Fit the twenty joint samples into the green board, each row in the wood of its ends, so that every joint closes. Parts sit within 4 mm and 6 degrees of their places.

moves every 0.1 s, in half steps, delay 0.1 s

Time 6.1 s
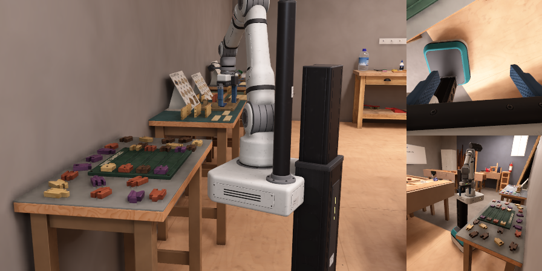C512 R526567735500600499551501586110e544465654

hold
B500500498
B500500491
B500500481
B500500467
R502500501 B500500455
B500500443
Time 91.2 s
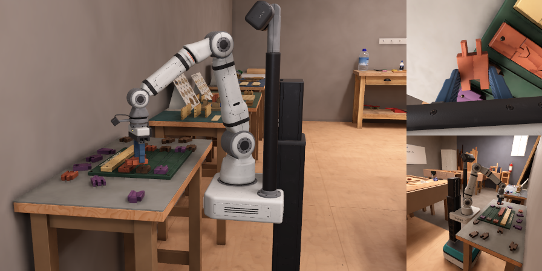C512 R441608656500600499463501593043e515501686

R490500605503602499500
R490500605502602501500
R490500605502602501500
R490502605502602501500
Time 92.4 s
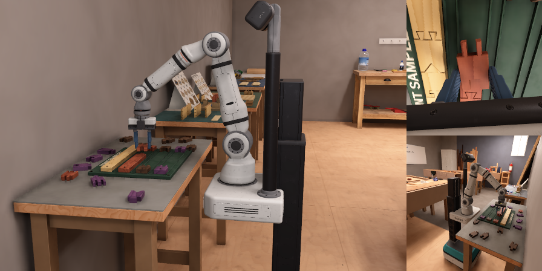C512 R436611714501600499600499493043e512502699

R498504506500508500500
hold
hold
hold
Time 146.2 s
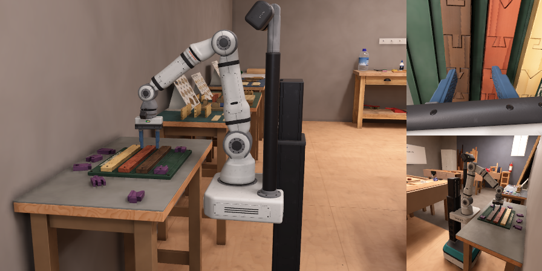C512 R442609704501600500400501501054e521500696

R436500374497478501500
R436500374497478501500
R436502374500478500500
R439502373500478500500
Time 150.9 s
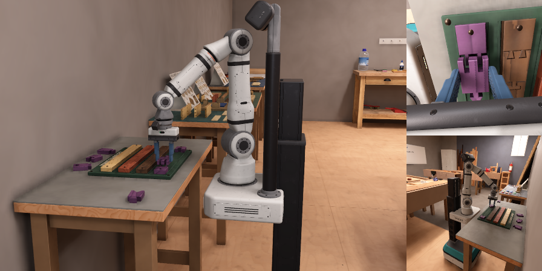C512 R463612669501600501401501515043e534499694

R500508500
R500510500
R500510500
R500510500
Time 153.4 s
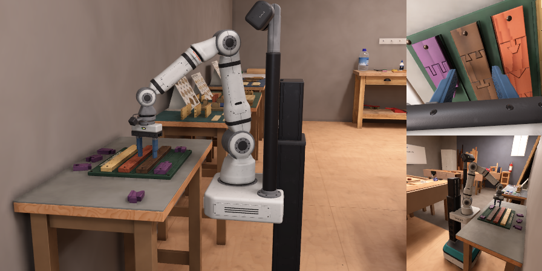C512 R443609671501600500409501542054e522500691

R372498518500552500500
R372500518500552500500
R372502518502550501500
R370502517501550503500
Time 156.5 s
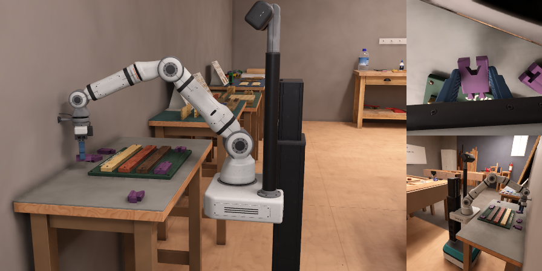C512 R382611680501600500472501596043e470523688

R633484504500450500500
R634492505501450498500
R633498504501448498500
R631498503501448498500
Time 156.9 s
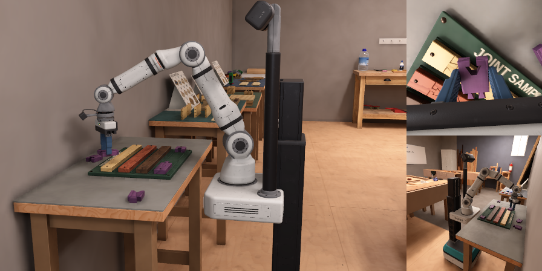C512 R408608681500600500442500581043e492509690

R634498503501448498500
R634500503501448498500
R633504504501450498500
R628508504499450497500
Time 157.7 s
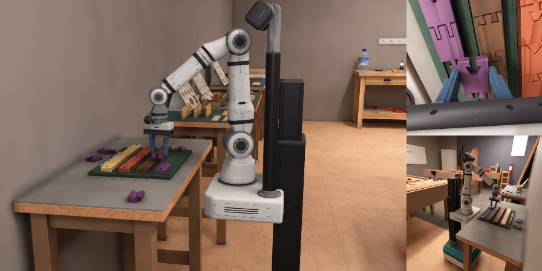C512 R459610683500600500403500525043e535499694

R523510501
hold
hold
hold
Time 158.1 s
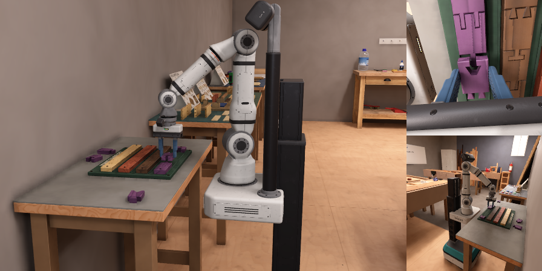C512 R466612683500600500401500516043e540499695

hold
hold
R501502498
R501504498
R501508498
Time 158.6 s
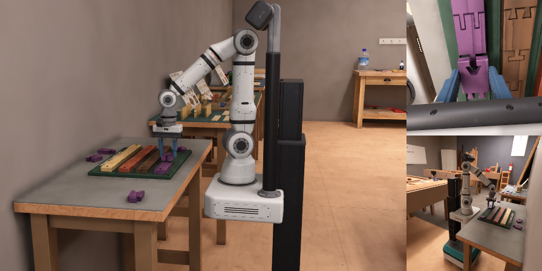C512 R466612683500600500401500516043e540499695

R498510499
R498510499
R500510500
R500510500
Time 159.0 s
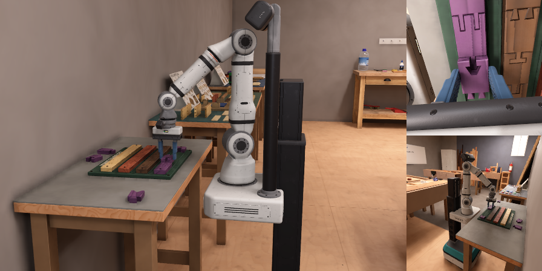C512 R465614682500600500401500516043e538499695

R500510500
R500510500
R500510500
R500510500
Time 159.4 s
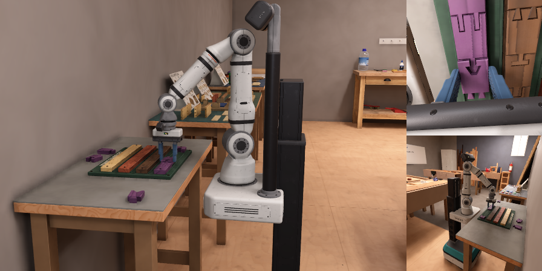C512 R465617682500600500401500516043e537499694

R500508500
R500504500
R500502500
hold
hold
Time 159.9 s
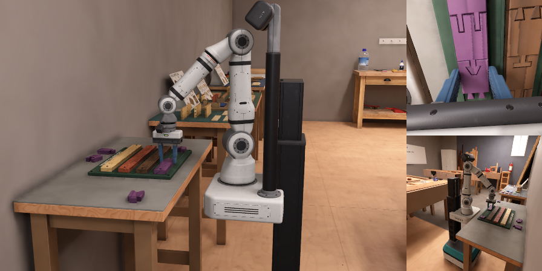C512 R465618682501600500401500516043e535499694

R500500500500500500511
hold
hold
hold
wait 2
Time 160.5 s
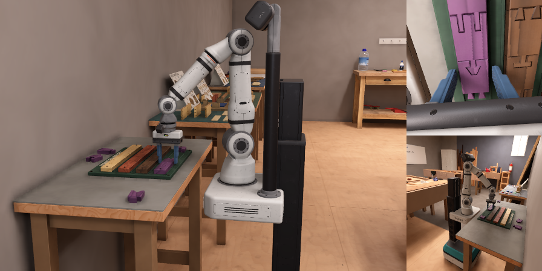C512 R465618682501600500401500516054e535499694

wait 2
R500480500
R496462502500502500500
R480458516500512500500
R458468535498526499500
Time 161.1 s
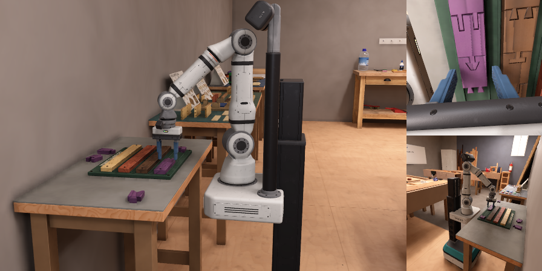C512 R465613683500600500402500518054e538499695

R430480557498542499500
R411486571500556500500
R402492579501562498500
R399496583503562499500
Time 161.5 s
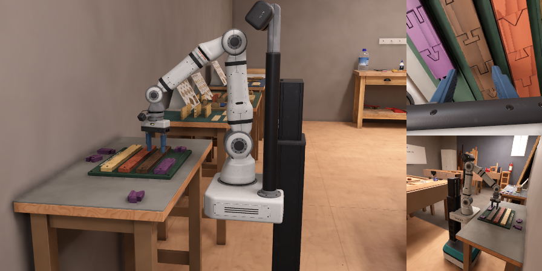C512 R450609695501600499412501548054e530499694

R398498584502562501500
R399500583502564501500
R398500582502564501500
R398502582502562501500
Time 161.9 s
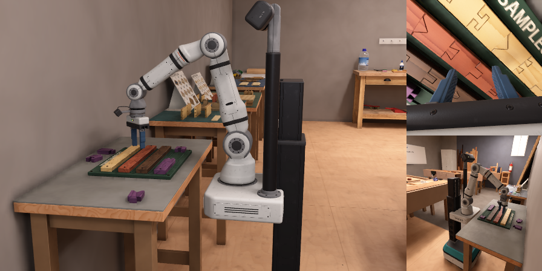C512 R429609712501600499442501581054e510502698

R398502582502562501500
R399502583500564500500
R399504583500564500500
R402508579502562501500
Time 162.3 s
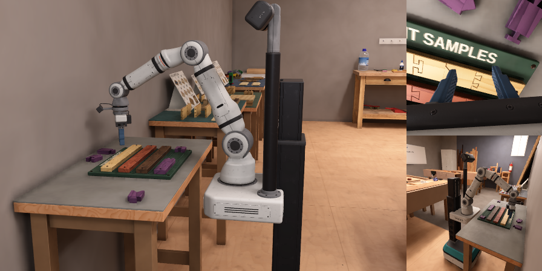C512 R408609729502600499483501599054e491510706

R412512570502554501500
R426512560502546501500
R445512545501534503500
R462512530501524503500
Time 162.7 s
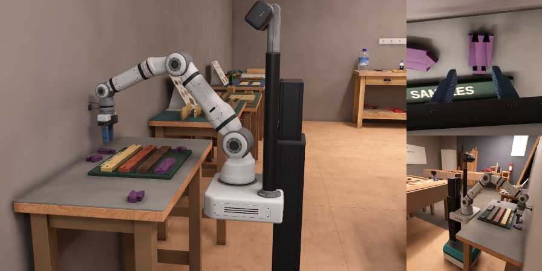C512 R391611743502600499520500598054e475521714

R481506514
hold
hold
R501500498500500500500
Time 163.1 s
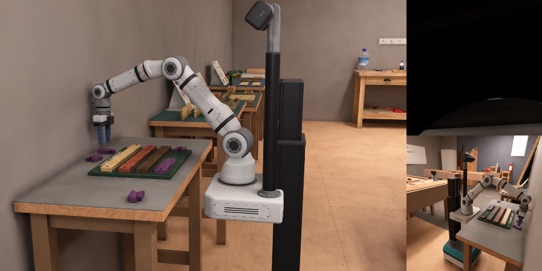C512 R388612745501600499527501596054e471525717

R500504500
R500524500
R500542500
R500548500
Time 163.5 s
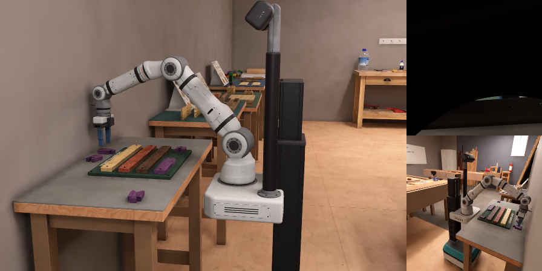C512 R388616745501600499527501596054e471526717

R500538500500500500480
R501524498
R500512500
R500502500
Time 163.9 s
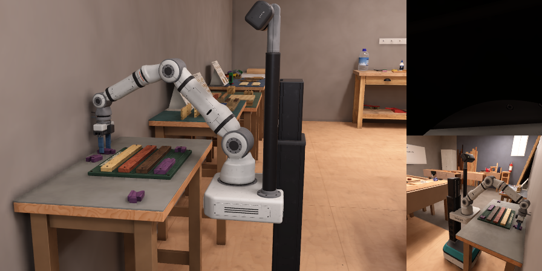C512 R388623745501600499527501596047e468528717

hold
hold
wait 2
R500470500
R504442498502498501500
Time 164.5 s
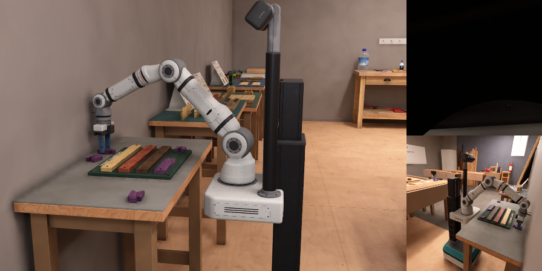C512 R388622745501600499527501596043e468528717

R526434486502486501500
R551450469500470500500
R582464450498450499500
R607474438498436499500
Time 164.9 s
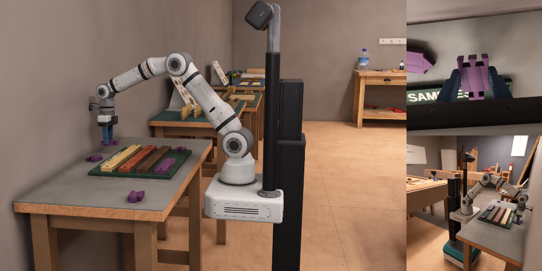C512 R394611741500600500513500599043e475521714

R621486430500430500500
R622492429501428498500
R620496427499428497500
R619498429499428497500
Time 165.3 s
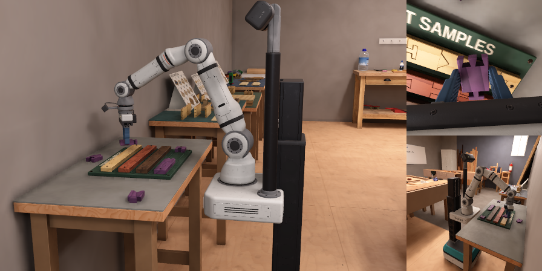C512 R418608727500600500464500593043e496508706

R619500429498428499500
R620502427500428500500
R620504427500426500500
R619508429499428497500
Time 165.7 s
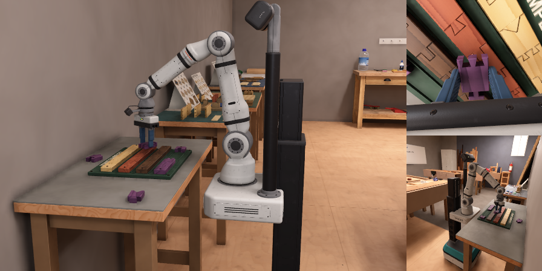C512 R443608712500600500423500563043e518501698

R607512438499436497500
R588516447499446497500
R565516461498460499500
R543516473498474499500
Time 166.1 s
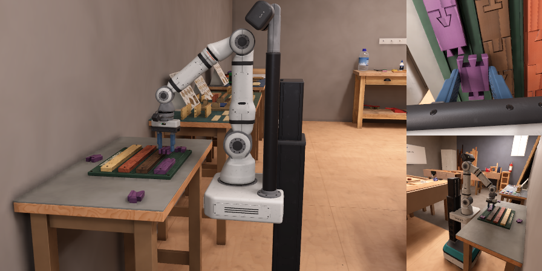C512 R464611700501600500403501525043e538499694

R522510488498486499500
hold
R500500500500500500500
hold
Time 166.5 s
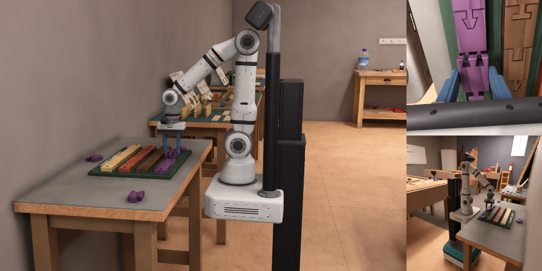C512 R468613698501600499401501516043e543499694

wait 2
R498502499
R499504497503500499500
R499506497
R500508500
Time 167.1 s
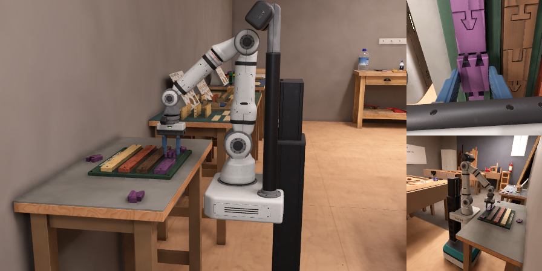C512 R468613698501600500401501516043e542499694

R499510502
R500510500
R500510500
R500510500
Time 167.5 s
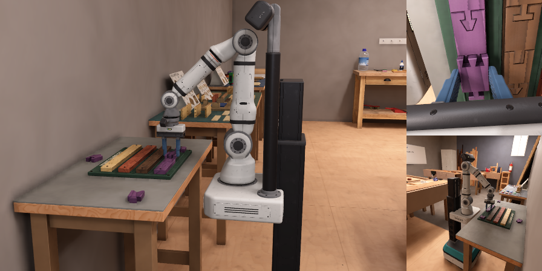C512 R468615697501600501401501516043e540499694

R500510500
R500510500
R500510500
R500510500
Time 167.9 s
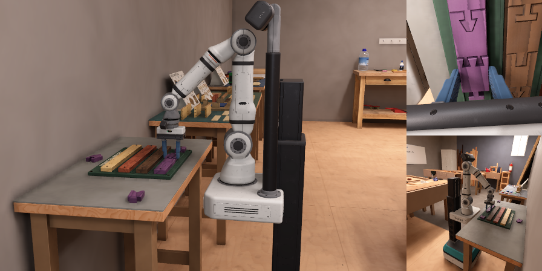C512 R468617697501600501401501516043e539499694

R500506500
hold
hold
R500500500500500500511
hold
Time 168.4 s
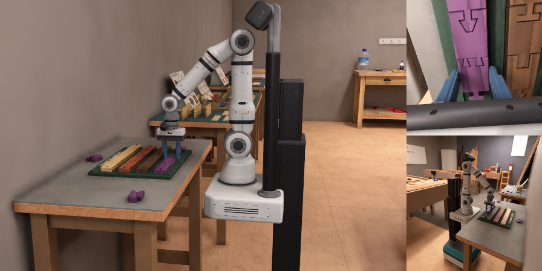C512 R468619697501600501401501516043e538499694

hold
hold
hold
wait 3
R500480500500500500504
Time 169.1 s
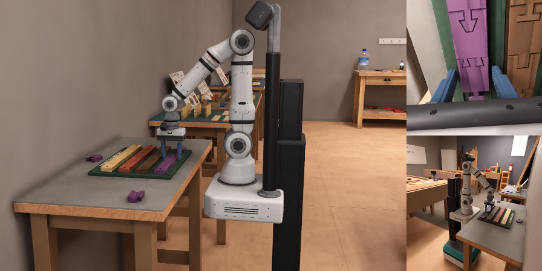C512 R468619697501600501401501516054e538499694

R496460502
R475456505500502500500
R447466509500504500500
R412478515500508500500
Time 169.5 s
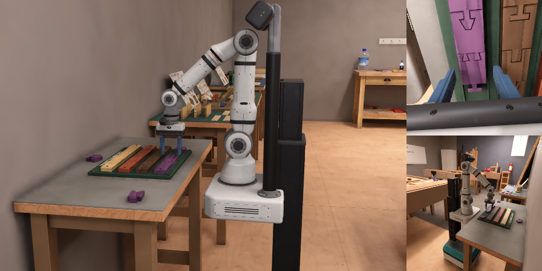C512 R466612698501600501401501517058e541499694

R388484519500510500500
R376492523500510500500
R373496523500512500500
R374498522499512502500
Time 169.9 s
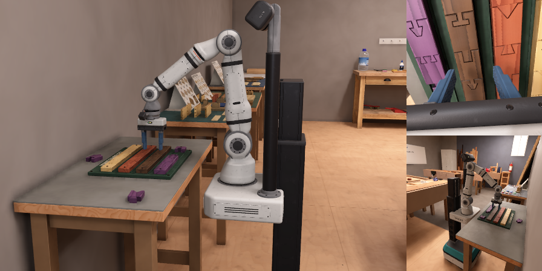C512 R445609701501600501403501523058e522500695

R374500522499512502500
R374502522499510502500
R374502522499510502500
R374504522501512503500
